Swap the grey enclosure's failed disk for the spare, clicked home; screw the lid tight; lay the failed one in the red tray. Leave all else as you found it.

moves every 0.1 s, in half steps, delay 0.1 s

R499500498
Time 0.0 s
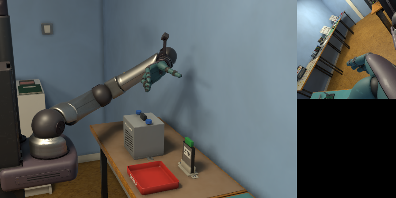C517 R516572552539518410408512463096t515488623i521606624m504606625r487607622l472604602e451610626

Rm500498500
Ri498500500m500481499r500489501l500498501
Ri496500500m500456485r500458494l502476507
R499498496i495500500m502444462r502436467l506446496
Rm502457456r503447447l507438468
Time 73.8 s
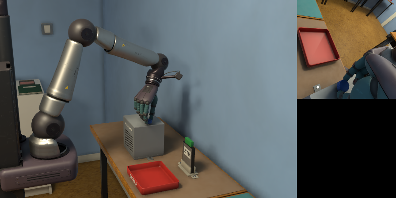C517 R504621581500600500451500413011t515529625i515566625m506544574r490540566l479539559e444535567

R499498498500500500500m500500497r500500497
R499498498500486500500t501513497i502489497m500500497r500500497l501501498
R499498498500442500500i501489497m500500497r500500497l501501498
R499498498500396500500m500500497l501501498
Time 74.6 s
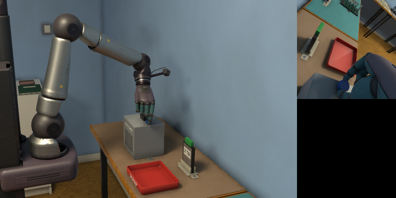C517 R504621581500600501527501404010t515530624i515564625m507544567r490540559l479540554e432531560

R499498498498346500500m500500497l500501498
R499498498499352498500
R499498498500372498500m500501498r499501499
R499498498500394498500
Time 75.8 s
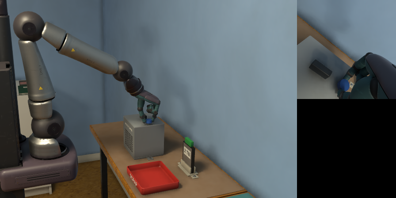C517 R504621580500600500587500549010t515531624i515566625m507545563r490543556l478542551e407528542

R500498498500426500500
R500498500502424499500
R500498500502408499500
R500498500502388499500e591508582
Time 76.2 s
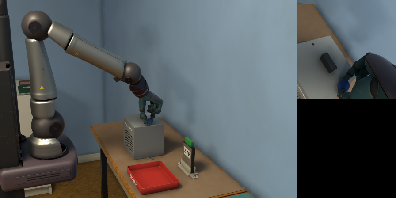C517 R504621580500600500564501577010t515531624i515565625m507545563r490543556l478542551e411528545

R502498500500368498500
R502498500500356498500
R500498500500350500500
R500500500502346500500
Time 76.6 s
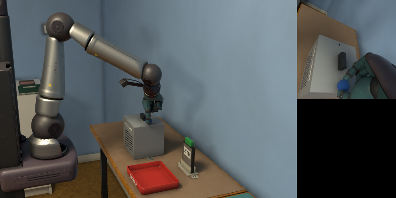C517 R504621581501600499497501600010t515530625i515565625m507545563r490543556l478542551e427530559

R499500498501344502500
R499500498501344502500e587542547
R499498498500396502500t500506498i501494498
R499496498500490502500t500499500i500499500
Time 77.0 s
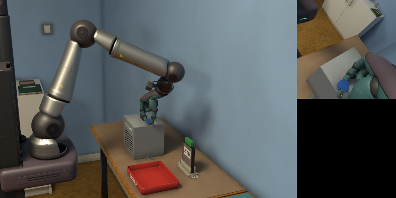C517 R504621581501600501418500557010t515530625i515565625m507545563r490543556l478542551e447537569

R499494498500578502500t500498500i500502500
R499492498500630500500t500496500i500504500
R499492498500648500500i500504500
R499492498500652500500t500497500i500503500
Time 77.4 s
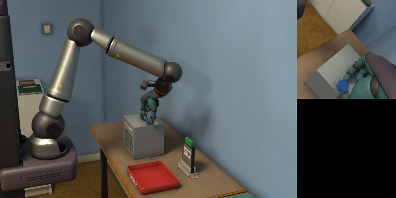C517 R504620581500600500449500586015t515527625i515567625m507545563r490543556l478542551e443535566

R499494498502652500500t500497500i500501500m500499505r500500503l501499504
R499496498502648500500t500498500m500499506r500499504l500499503
R497498497502638499500m500500506r500498507l501498506
R497498497500616498500m499500506r500499504l500499503
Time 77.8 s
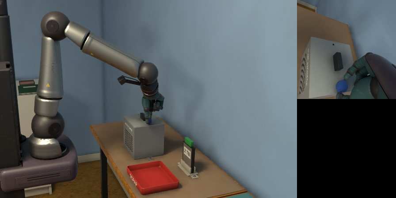C517 R504620581499600500540501592018t515524624i515569625m507544568r490541560l478540554e419528552

R499498498500596498500m499500505r500501504
R500498500500582498500m500499504r500500502l500500502
R502498500500576498500m500500502r500500502
R502496500499574498500m500500502
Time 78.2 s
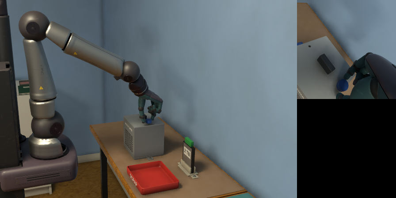C517 R504620580499600500577501564018t515523624i515570625m506543573r490541564l478540557e410528543

R500496500500572498500m500500501r500500502l501500502
R500496502500570498500r500499501
R500498500500570498500r500499501
R502498500500572498500
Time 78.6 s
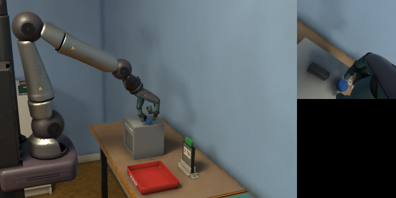C517 R504620581499600500596501529018t515523624i515570625m506543574r490541566l479539559e405528541

R502498499500578498500
R502498499500582498500
R502498499500588498500
R502500499500608500500
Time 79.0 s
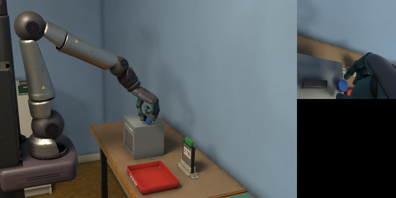C517 R504620581500600500599500486018t515523624i515570625m506543574r490540566l479540559e406528543

R502498499500630500500
R502500499500646500500
R500502498498652500500
R499504498498654500500
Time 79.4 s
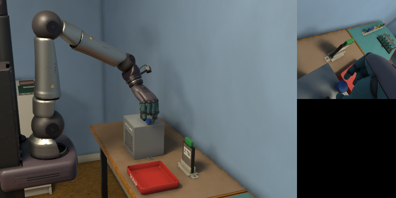C517 R504619581500600501565501424018t515523624i515570625m506543574r490540566l479540559e418528550

R498506500500656502500
R496506499500656502500
R498506500500644502500t500505500i500496500
R499504498500602502500
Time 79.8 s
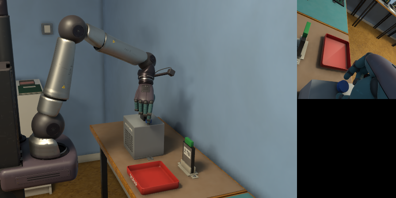C517 R504620581501600500474500403017t515524625i515569625m506543574r490540566l479540559e440534564

R499502498501558502500t500505500
Rt500505500i500496500
Ri500496500
Rt500503499i500498499
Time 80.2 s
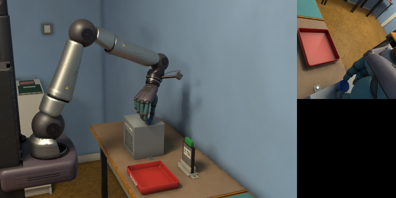C517 R504621581500600500451500413011t515528625i515566625m506543574r490540566l479540559e444535566

Rt500508497i501493498m500500498r500500498l500500498
Rt501513496i502489497m500500497r500500497
Rl501500497
R499498498500468500500i501489497m500500497r500500497
R499498498500422498500m500500497r500500497l501501498
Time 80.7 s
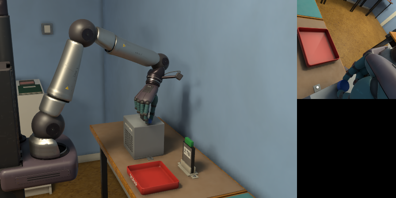C517 R504621581500600500454500411010t516529624i516564625m506543571r490540563l479540557e444535566

R499498498500380498500m500500497l500500498
R499498498500356498500m500500497r500500497l500500498
R499498498498348500500
R499498498498346500500m500500497r500501497l500501498
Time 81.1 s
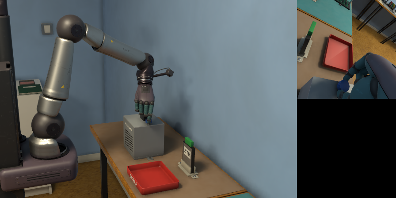C517 R504621581500600501524501403010t516529624i515564625m507544567r490540559l479540554e431530559

R499498498499346498500
R499498498500346498500t500513497m500500497r500501498l500501498
R497498497500360498500
R499498498500382498500
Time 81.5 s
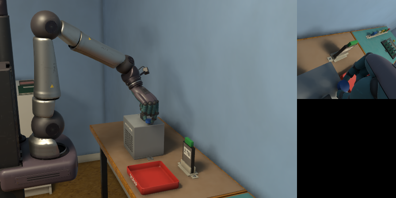C517 R504621581499600501585501447010t516529624i515564625m507544565r490541557l478541552e417528550

R499498498500402498500i502489497m500501499r499501499l500501499
R499500498500412498500
R500498498500420498500
R500500498500426498500t499511497m500501499r500502499
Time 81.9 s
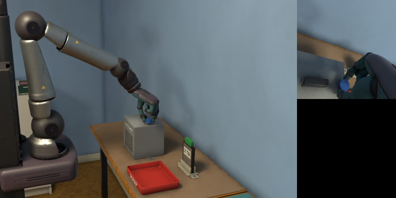C517 R504621581499600500600501502009t516531624i515565625m507544563r490542556l478542551e406528543

R501500496500432498500
R501500496500432498500
R501500496500432498500
R500500498500430500500
